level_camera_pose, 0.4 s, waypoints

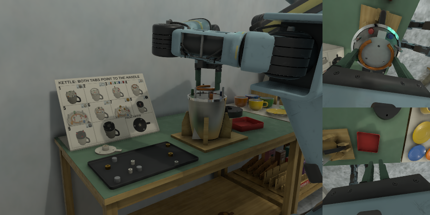R 468 98 1238, 1 100 -1, 71 0 71, 16. L 192 159 1049, 1 100 -1, 58 -1 -82, 99. Base. Camera 395, 0 23 97, 100 0 0
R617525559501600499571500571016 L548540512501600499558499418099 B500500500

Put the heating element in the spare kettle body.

L548542512501600499558499418089 B499500500
